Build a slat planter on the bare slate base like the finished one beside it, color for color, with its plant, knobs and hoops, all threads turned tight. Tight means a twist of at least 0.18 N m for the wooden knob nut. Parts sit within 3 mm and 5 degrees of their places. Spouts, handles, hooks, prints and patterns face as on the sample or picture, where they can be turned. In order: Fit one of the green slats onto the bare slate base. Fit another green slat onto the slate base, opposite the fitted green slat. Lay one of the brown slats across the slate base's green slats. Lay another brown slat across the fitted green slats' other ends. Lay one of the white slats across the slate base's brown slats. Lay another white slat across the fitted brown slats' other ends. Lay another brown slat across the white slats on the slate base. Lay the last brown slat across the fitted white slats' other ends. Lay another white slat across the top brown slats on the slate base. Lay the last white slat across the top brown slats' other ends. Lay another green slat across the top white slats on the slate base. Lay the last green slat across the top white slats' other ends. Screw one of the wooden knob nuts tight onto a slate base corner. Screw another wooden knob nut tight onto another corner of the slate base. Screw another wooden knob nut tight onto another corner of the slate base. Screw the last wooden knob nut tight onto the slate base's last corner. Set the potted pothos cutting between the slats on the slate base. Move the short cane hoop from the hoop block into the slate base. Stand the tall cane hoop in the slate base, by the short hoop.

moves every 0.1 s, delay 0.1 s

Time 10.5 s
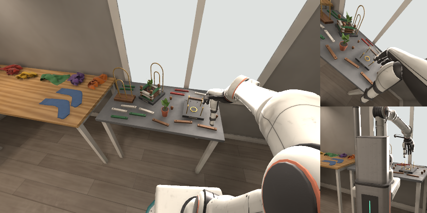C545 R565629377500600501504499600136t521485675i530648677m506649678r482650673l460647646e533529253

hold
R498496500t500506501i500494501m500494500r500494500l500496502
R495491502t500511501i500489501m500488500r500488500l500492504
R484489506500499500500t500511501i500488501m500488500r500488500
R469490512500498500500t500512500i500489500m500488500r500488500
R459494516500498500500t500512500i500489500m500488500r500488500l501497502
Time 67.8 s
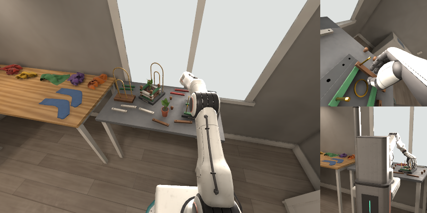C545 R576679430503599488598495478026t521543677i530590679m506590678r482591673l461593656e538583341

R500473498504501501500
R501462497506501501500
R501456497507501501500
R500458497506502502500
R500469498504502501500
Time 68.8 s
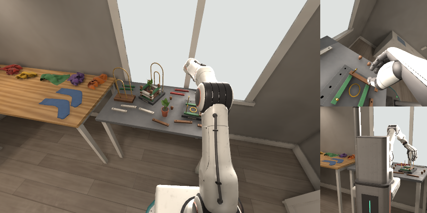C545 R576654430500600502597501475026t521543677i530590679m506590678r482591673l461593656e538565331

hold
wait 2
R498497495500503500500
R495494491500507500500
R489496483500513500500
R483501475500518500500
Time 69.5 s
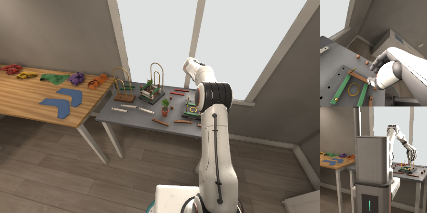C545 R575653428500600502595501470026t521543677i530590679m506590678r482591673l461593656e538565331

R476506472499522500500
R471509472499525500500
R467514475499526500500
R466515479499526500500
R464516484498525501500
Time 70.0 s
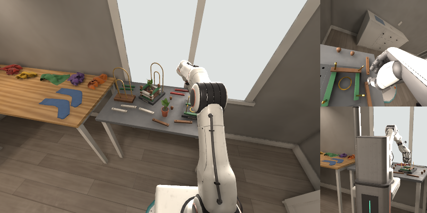C545 R559658414501600502571501430026t521543677i530590679m506590678r482591673l461593656e534565331

R463517488499526501500
R464518492499526501500
R464519496499526501500
R465521500500525502500
R466523502500525502500
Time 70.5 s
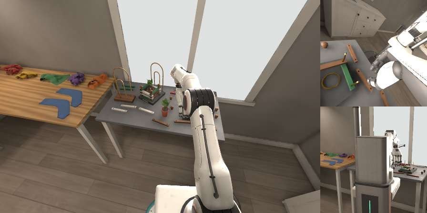C545 R541666409502600500534500406026t521543677i530590679m506590678r482591673l461593656e531577338

R471524504500524501500
R478524504500521501500
R487521503501514502500
R496514502501507502500
R499506500
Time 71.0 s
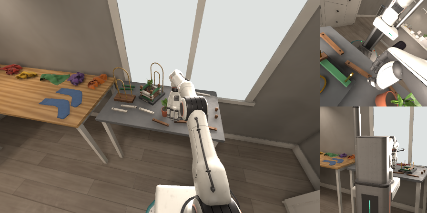C545 R527680411501600499494499400026t521543677i530590679m506590678r482591673l461593655e530591344

hold
R501500499
hold
hold
hold
hold
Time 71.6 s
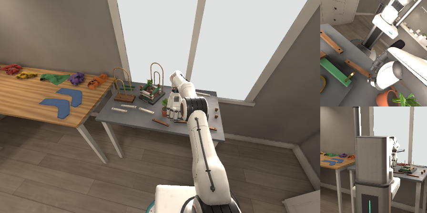C545 R527681411500600500493500400026t521543677i530590679m506590678r482591673l461593656e530592345

R504502497
R507507495
R508512495
R507515495
R503514497
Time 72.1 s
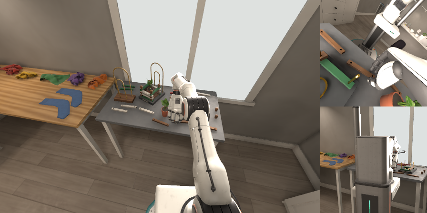C545 R529685410500600500493500400026t521543677i530590679m506590678r482591673l461593655e531592344

R501511498
R500505499
hold
Ri500499499
hold
Rt500503500i500495500m500497500r500496500l500496500
Rt500505500m500495500r500494500l500494500
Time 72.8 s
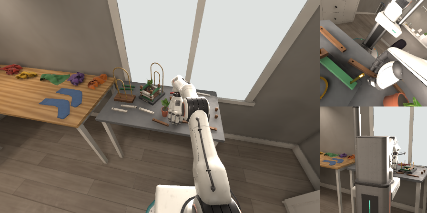C545 R530689410500600500493500400025t521543677i530589678m506590678r482591673l461593656e532593345

Ri500495500m500495500r500494500
Rt500506500i500494500m500495500r500494500l500494500
Rt500506500i500494500m500495500r500494500l500494500
Rt500501500i500499500m500495500r500494500l500494500
Rt500504499i500497499m500499500r500494499l500494499
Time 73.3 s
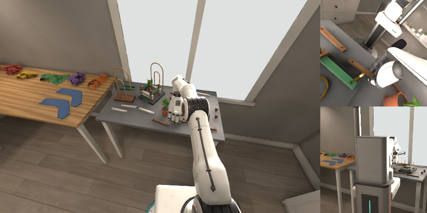C545 R530689410500600500493501400015t521546678i530583679m506583679r482581673l461583656e532593345

Rt501512497i500493498m500498499
Rt502520494i500489497m500497498
Rt502525492i499487496m500494497
Ri499487495
Rt502524492i499486495m500493497r500499500l500499500
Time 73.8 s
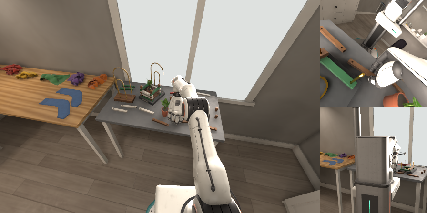C545 R530689410500600500493500400012t521548677i530582679m506582678r482576672l461579655e532593345

hold
hold
R501495498
R501488498500499500500
R501475499500495500500
R502464498500489501500
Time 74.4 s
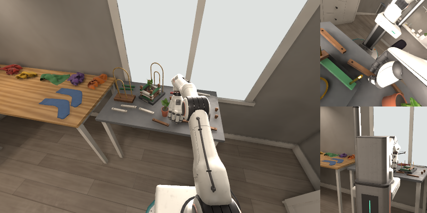C545 R530686409500600500494500400012t521549677i530582679m505582678r482575672l461578655e532591344

R504458497500483501500
R507459497500478500500
R509465498500476499500
R510470499499475499500
R511476501499475500500
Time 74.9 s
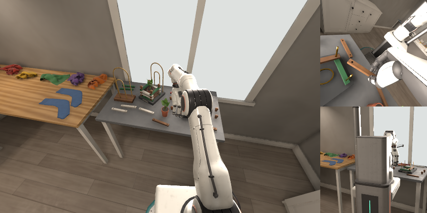C545 R533667409499600501527501404012t521549677i530582679m505582678r482575672l461578655e529578339

R513481503499476500500
R514483505499475499500
R514484509500475499500
R514485513500475500500
R516486515500475500500
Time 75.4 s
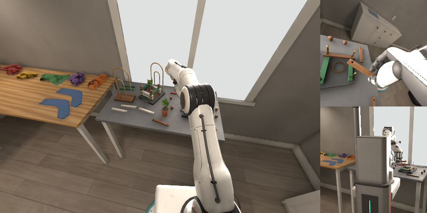C545 R540656413498600499571501430012t521549677i530582679m505582678r482575672l461578655e527569333

R516488520500475499500
R516489523500476499500
R515493527501478500500
R513496526501481500500
R509502519501488500500
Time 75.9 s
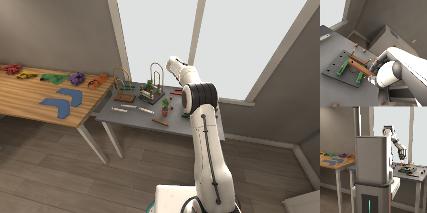C545 R548651424498600497594501465012t521549677i530582679m505582678r482575672l461578655e527566332

R505506510
R502505504
hold
R500499499
hold
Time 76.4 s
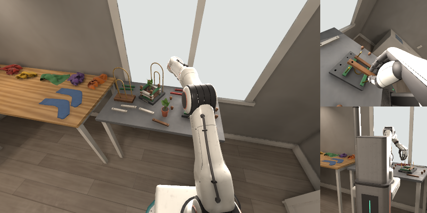C545 R550653430499600497597501475012t521549677i530582679m505582678r482575672l461578655e528569333

hold
hold
R501499499
hold
hold
Rt503523493i499485495m501492497
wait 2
R497503498500499499500
R494506497501499498500
R494508498501499498500
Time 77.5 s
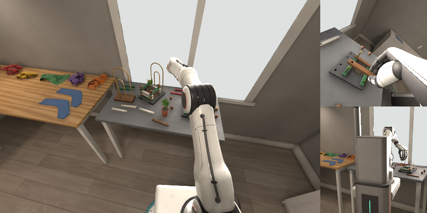C545 R549654429500600498597500475012t521549677i531582679m506582679r482575672l461578655e528568333

R497507498
R500508498
R501507499500500500500
R501507499
R501506499
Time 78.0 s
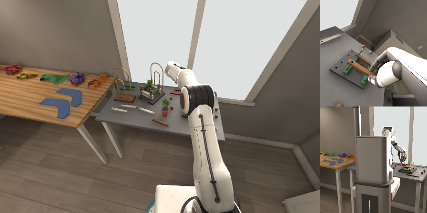C545 R548659429501600498597498476012t521549677i531582679m506582679r482575672l461578655e526569333

R501503499
hold
hold
R500504499
R500511499
R501520498501500500500
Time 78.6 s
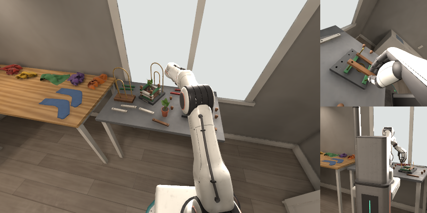C545 R548661429501600498597498476012t521549677i531582679m506582679r482575672l461578655e526570334

R501527498502500499500
R500531499502500499500
R500535498502500500500
R501524499t501514495r500499500l500499500
R500512498r500498500
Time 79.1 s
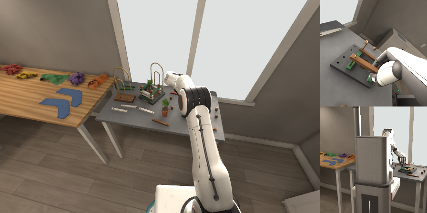C545 R548676429502600501597498476000t522560674i530574677m506577676r482575672l461578655e526573336

R500504498i499492497
Rt502513495l500499500
Rm500497499
Ri499491497
Rt502512495
Rt501504498i500497499m500501500r500504501l500504501
Rt500491501i500508500m500508501r500512501l499510501
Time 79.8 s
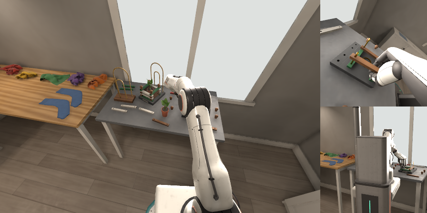C545 R548679429502600502597498476000t522561674i530575677m506576676r482573672l461576655e526574336

Rt499482502i500515501m500510501r501510499l500513500
Rt499483502m500511501r500510499l500508499
Rr500508500l501508500
hold
Rt501499501
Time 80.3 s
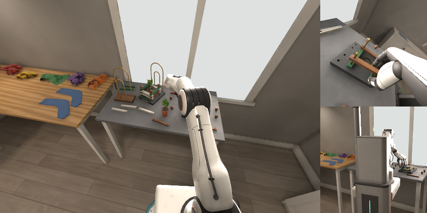C545 R548679429502600502597499476024t521543676i530590678m506588678r482587672l461589655e526574336

Rt501500501
hold
Rt500501500
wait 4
R500493500
R500485500
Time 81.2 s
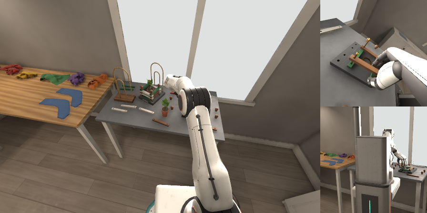C545 R548679429502600502597499476026t521543677i530590678m506589678r482590673l461593655e526574336

R500471500
R500461499500501501500
R499456500
R500459500500501501500
R500469500
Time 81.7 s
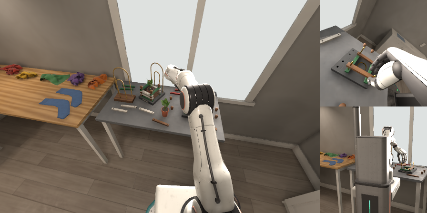C545 R547661429501600502597499475026t521543677i530590678m506589678r482590673l461593655e526568333

R500480499499500501500
R500491499
hold
hold
hold
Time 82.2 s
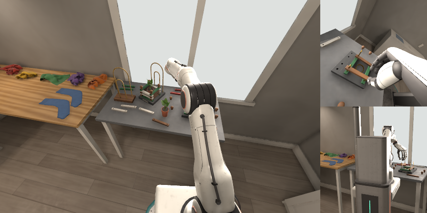C545 R547654430500600501597500475026t521543677i530590678m506589678r482590673l461593655e526566332

hold
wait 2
R501504499
R501509499
R501517499
R500523499
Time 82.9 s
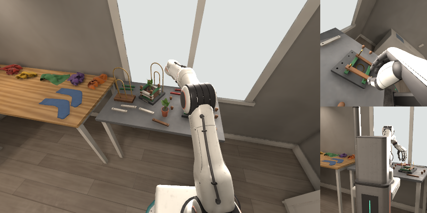C545 R547656430500600501597500475026t521543677i530590678m506589678r482590673l461593655e526567332

R500525499
R500521499
R501514499
R501509499
hold
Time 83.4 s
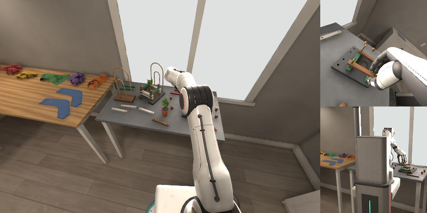C545 R547668430500600501597500475026t521543677i530590678m506589678r482590673l461593655e526571334

hold
hold
R500499499
Rt500503500i500496500m500498500r500497500l500497500
Rt500505500i500494500m500496500r500495500l500494500
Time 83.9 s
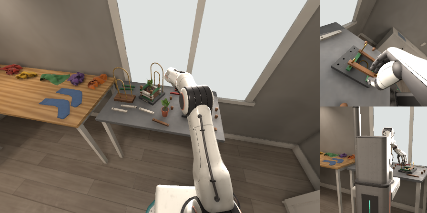C545 R547669430500600501597500475025t521543677i530590678m506589678r482590673l461593655e526571335

Rt500505500i500494500m500496500r500495500
Rt500505500i500494500m500496500r500495500l500494500
Rt500504500i500494500m500496500r500495500l500494500
Rt500504500i500494500m500496500r500495500l500494500
Rt500505500i500493499m500496500r500495500l500494500
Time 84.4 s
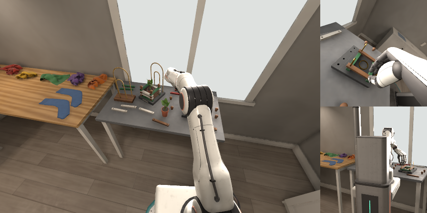C545 R547669430500600501597500475012t521550677i530581679m506584678r482583673l461584655e526571335

Rt500505500i500494499m500495500r500495500l500495500
Rt500505500m500501500r500495500
Rt500505500i500498500m500501500r500495500
Rt500501499i500501500m500499499r500496500l500498500
Rt500505498i500497499m500496499r500499500l500499500
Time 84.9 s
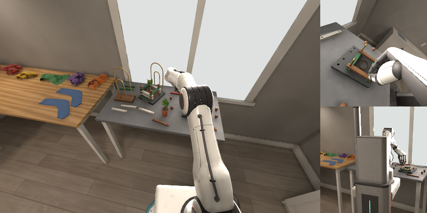C545 R547669430500600501597500475000t522557677i530574678m506582678r482575673l461577655e526571335

Rt501512495i499493497m500493498r500497500l500497500
Rt502519493i499489496m500492497r500498500
Rt501512496i499493498m500494498
Rt501503499i500497499m500497499
R500498499t501498501i500498500m500499500
R500498498
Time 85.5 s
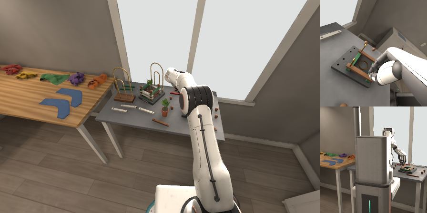C545 R547669430500600501597500475000t521560675i530575678m506579678r482572673l461574655e526571335

hold
R499499498m500498499
R499500499t500502499m500497499r500499500
R499501500t501503499i500498499
R500502500
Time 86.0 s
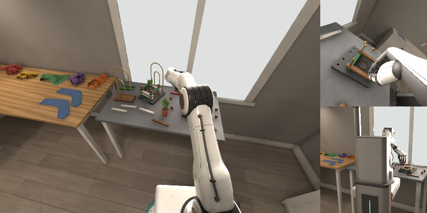C545 R547669429500600501597500475000t521557676i530574678m505580679r482571673l461574655e526571334

R501501500
R501501500
R501502499
R500504498
R500506498
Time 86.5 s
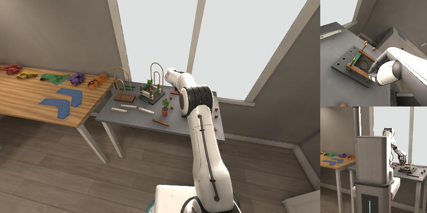C545 R547670430500600501597500475000t521558676i530574678m505580678r482571673l461574655e526571335

R500509499
R500511499
R499512499
R499511499
R500509499
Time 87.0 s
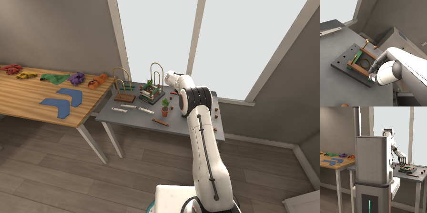C545 R547675429500600501597500475000t521558676i530574678m505580678r482571673l461574655e526573336

R500510499
R499511500
R499510500500500501500
hold
hold
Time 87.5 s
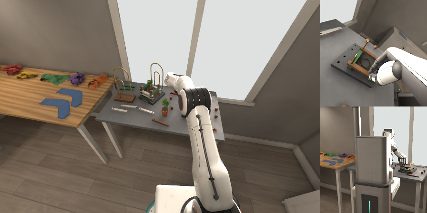C545 R547676430500600502597500475000t521557676i530573678m505578677r482571673l461574655e526574337

Rt501501500i500501500m501500500r500502500l500501500
Rt500494500i500508501m500505501r500509500l499508500
Rt500488501i500514502m500509501r500518501l500516500
R499510499t500486500i500510500m500510501r500513500l500513500
Rt501491500i500516501m500510501r500511500l501509500
Ri500518502m500510502l500506500
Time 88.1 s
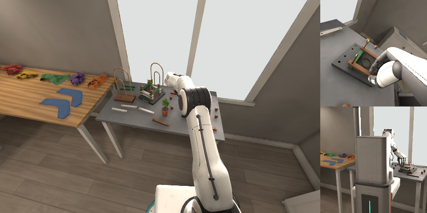C545 R547676430500600502597500475012t521547677i529577676m506583676r482586673l461588655e526574337

Ri500518503m500510503
Ri501518504m500505502
Ri501519504m500498500
Ri501519505
Ri500497500
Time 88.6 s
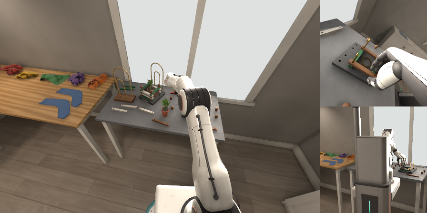C545 R547678430500600502597500475030t522543676i530596678m506593679r482590673l461593655e526575337

Ri500490500m500499500
Ri500490499
hold
R500496499
R500490499
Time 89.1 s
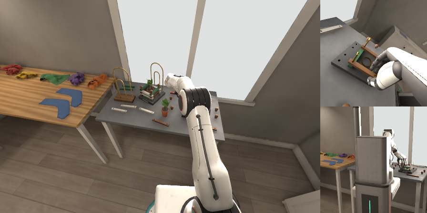C545 R547679430500600502597501475026t522543676i530590678m506590678r482590673l461593655e526575337

R500479499
R501467499
R501459499
R501457499
R500464500
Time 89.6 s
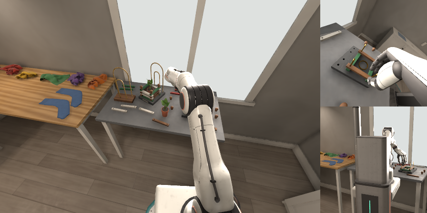C545 R547665429500600502597501475026t522543676i530590678m506590678r482590673l461594655e526569333

R501475500
R501488499
hold
hold
hold
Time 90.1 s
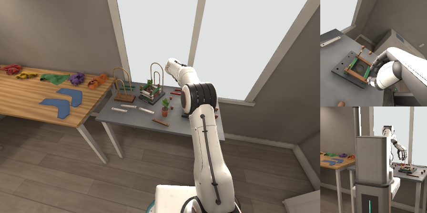C545 R547654430500600502597501475026t522543676i530590678m506590678r482590673l461594655e527566331

hold
hold
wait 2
R499493498
R497485498
R490473497
